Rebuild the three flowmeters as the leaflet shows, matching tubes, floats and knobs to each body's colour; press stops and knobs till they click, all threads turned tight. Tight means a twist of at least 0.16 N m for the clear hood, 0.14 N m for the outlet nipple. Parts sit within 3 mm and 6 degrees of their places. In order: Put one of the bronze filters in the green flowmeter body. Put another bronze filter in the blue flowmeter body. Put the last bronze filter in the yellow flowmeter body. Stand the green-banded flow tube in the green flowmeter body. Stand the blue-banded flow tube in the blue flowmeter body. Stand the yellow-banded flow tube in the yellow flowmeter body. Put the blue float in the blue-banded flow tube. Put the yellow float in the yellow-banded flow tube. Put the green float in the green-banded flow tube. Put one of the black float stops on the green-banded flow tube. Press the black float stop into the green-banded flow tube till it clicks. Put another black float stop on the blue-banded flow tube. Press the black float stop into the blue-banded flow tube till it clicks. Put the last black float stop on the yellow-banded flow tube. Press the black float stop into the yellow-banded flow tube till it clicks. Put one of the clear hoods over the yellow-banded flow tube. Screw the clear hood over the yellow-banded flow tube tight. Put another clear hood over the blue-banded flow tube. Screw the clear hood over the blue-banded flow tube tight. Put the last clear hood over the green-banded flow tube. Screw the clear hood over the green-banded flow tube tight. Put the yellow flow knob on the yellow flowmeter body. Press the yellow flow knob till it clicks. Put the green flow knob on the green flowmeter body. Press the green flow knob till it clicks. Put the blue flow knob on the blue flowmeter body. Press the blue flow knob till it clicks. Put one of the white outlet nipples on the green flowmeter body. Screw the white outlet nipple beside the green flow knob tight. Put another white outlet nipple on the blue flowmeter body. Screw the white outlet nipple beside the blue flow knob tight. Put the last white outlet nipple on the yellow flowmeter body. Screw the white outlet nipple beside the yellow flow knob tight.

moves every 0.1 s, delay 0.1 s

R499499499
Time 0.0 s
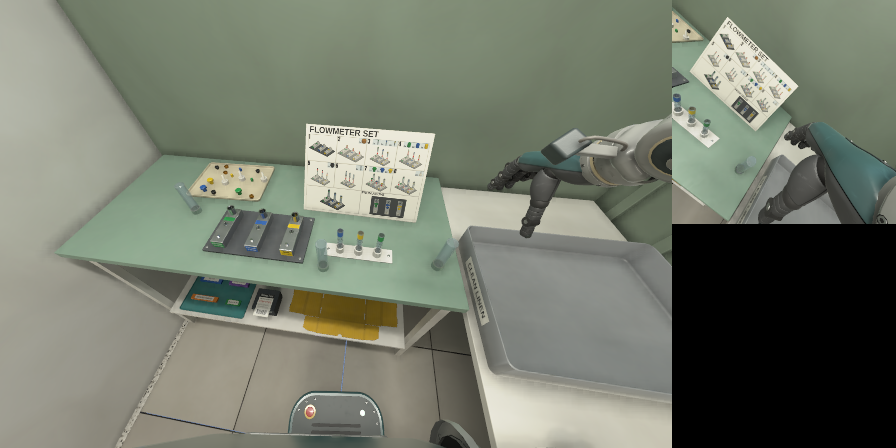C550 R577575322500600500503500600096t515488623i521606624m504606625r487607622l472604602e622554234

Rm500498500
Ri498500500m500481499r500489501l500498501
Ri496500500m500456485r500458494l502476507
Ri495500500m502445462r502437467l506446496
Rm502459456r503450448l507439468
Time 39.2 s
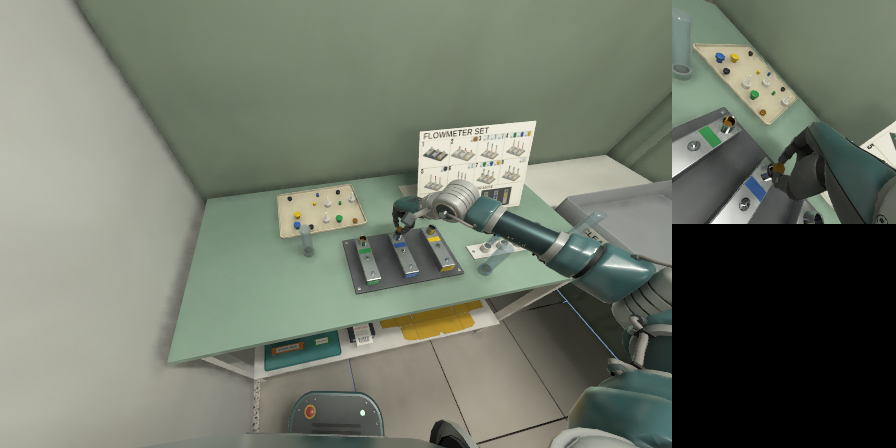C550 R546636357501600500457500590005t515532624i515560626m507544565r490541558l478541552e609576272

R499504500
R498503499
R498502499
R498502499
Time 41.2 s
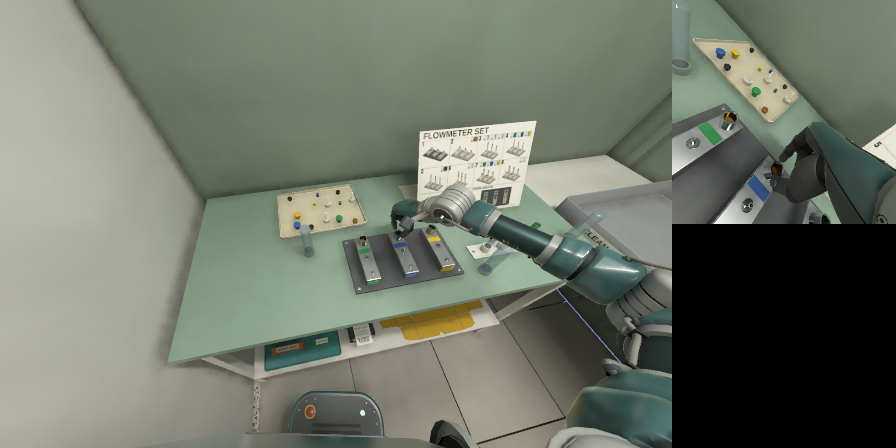C550 R546639358501600500456500590012t516527625i515565626m507545566r490542558l478541553e608578273

Rt499500500m500500504r500500502l500499502
Rr500498504l500500502
Rm500500502
Rm500500502r500498503l501500502
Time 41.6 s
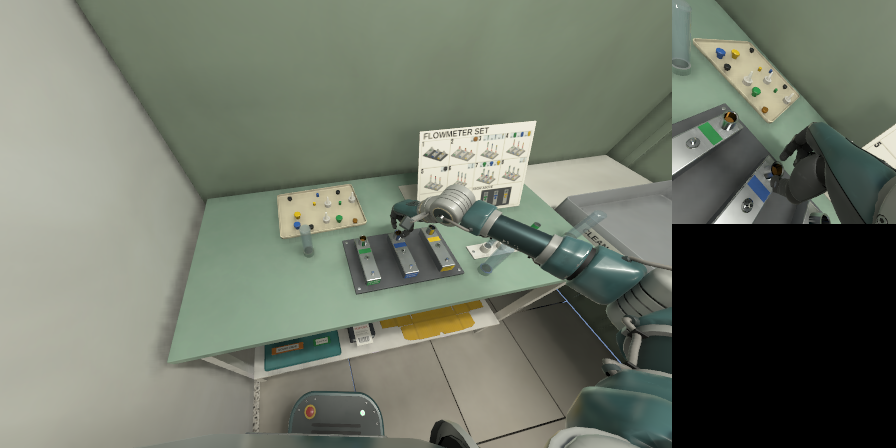C550 R546639358501600500456500590013t515527625i515566626m507545570r490541563l478539556e608578273

Rr500500502
R498496499500501500500t500497500i500503500m500500502l500500502
R498490499500502500500l500500502
R492486504500509500500r500500501
R482488512500520500500m500499501
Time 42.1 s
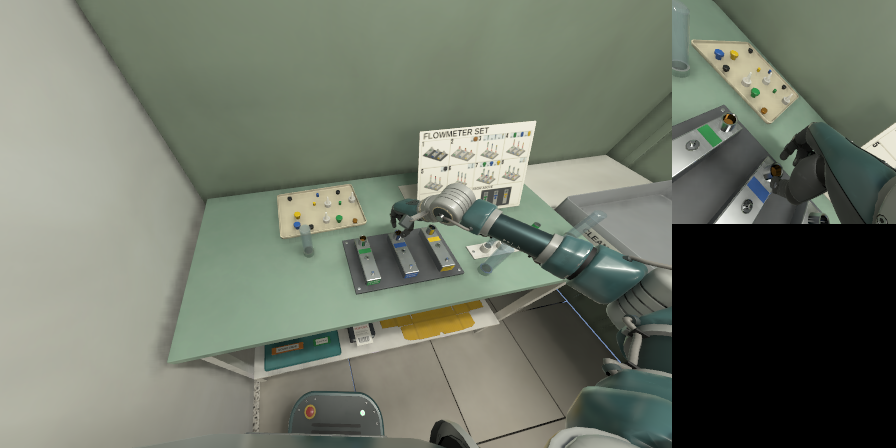C550 R546638358501600500458500591016t515525625i515568626m507544573r490540565l478539559e608577273

R472493519500530500500
R468497523500537500500
R468500523501541499500
R469503521501542499500
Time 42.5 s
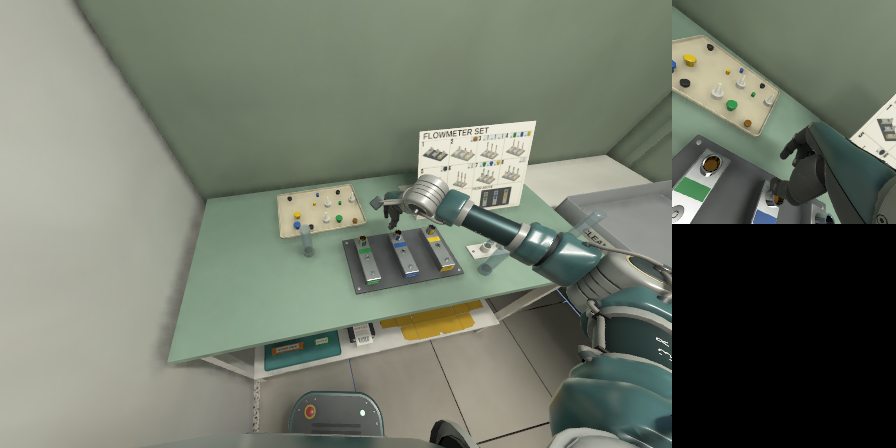C550 R537634365500600499494501600017t515524625i515569626m507543574r490540566l478539560e599581284

R470504521501542499500
R470506521500542500500e439506539
R470508521500541499500e437493538
R471510521500538499500e435484535
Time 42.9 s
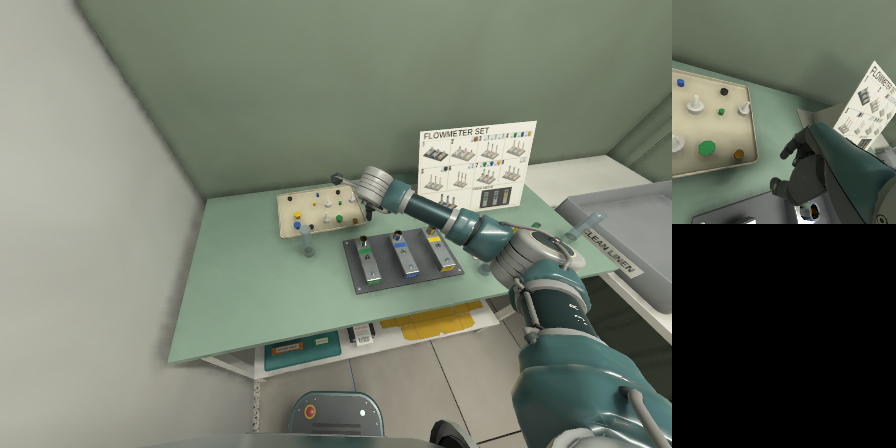C550 R525636374500600500551500586017t515524625i515569626m507543574r490540566l478539560e578587300

R475512517500532499500e441484526
R482515511500523499500e455488515
R491515505501513499500e471495508
R497511501501505500500
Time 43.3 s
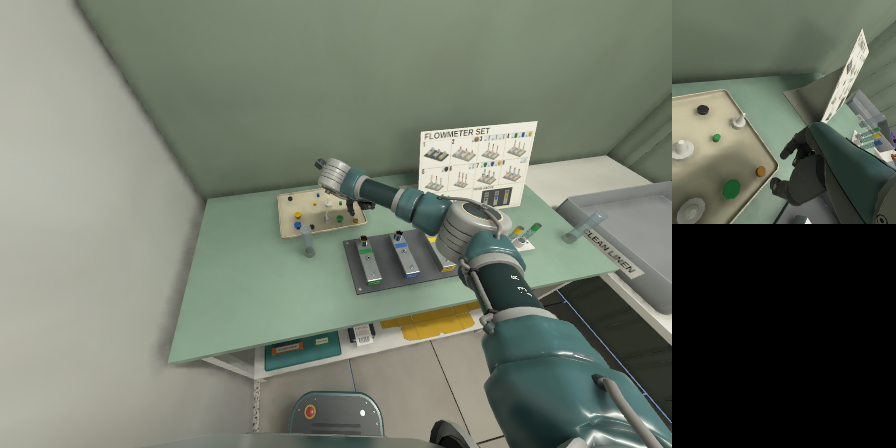C550 R516642381500600499584500555017t515524625i515569626m507543574r490540566l478539560e555581310

R499506499
hold
hold
hold
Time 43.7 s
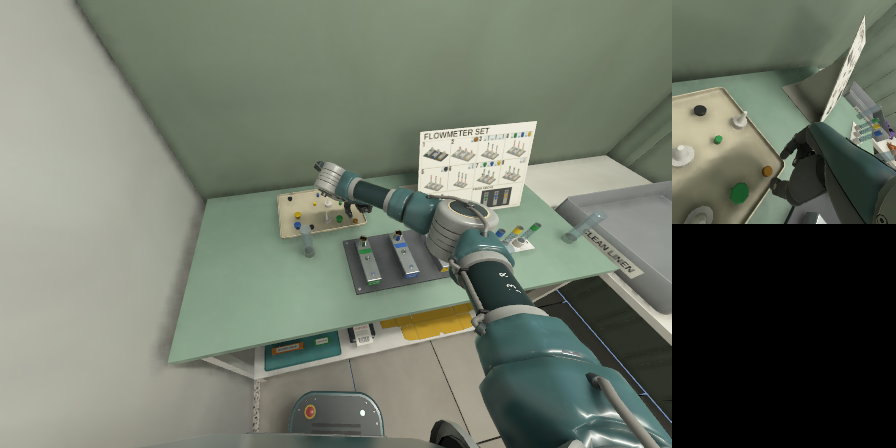C550 R515645382500600500586500551017t515524625i515569626m507543574r490540566l478539560e552582311

R499500499
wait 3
R499503499
R500508500
R500514500
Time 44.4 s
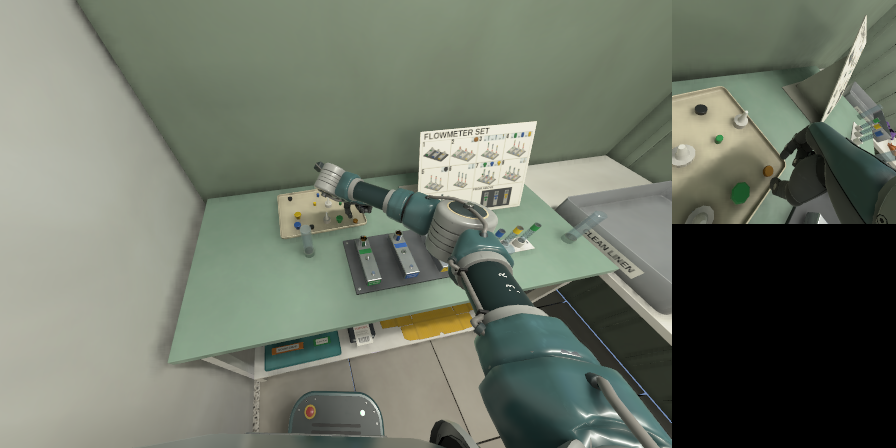C550 R515646382500600500586500551017t515524625i515569626m507543574r490540566l478539560e552582311

R500517500
R499516500
R499513500t500504500i499496500
R499509499t501506500i500494500
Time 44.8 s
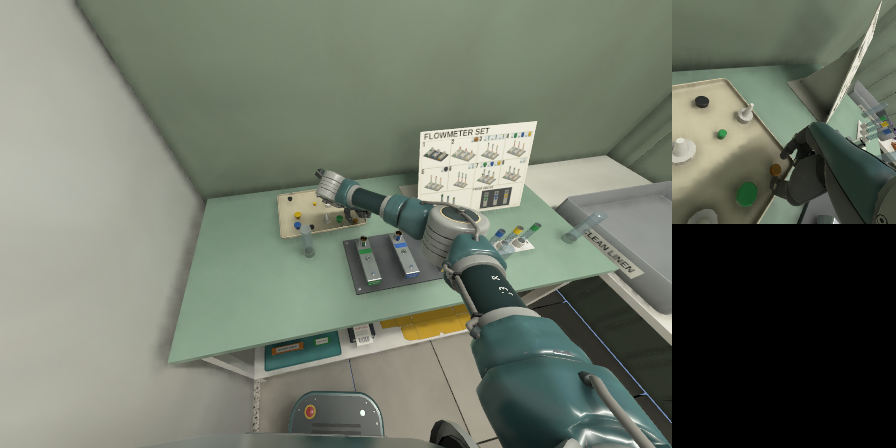C550 R515653382500600500586500551017t515524625i515569626m507543574r490540566l478539560e550585310

R499506499t500506500i500494500
Rt500505500i501493500
Rt500505500i501494500
Rt500505500i501493500
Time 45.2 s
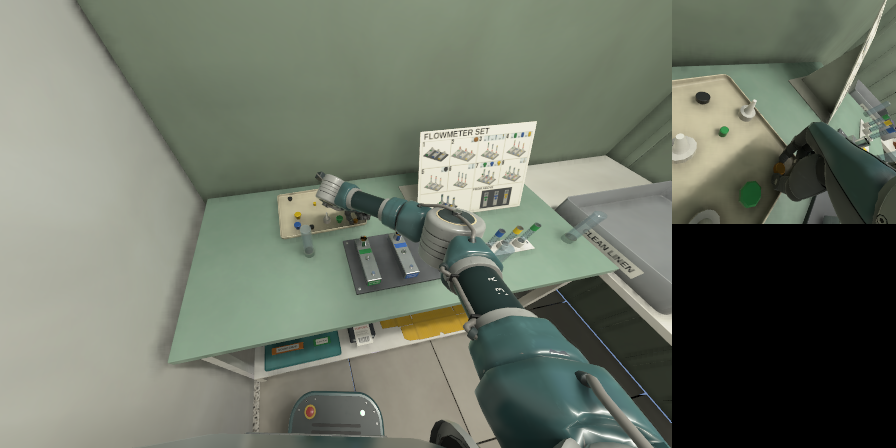C550 R515655383500600500586500551007t515531625i515563626m507543574r490540566l478539560e549586310

R499501498t500501499
Rt500505498i501492497m500500499r500500499l500500499
Rt501508497i502490496m500500497r500500497l501500497
hold
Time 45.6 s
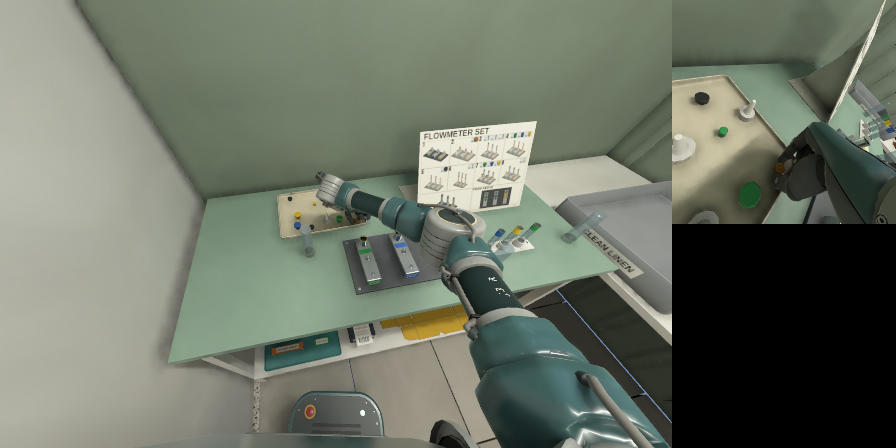C550 R515655383501600500586499551005t515532624i516560626m507543574r490540566l478539559e549586310

Rt500509498i501490497m500500497r500500497l501500497
R498499499m500500497r500500497l500500498
R499494499t501508498m500500497r500500497l500500498
R501487498500499500500m500500497r500500497l500500498
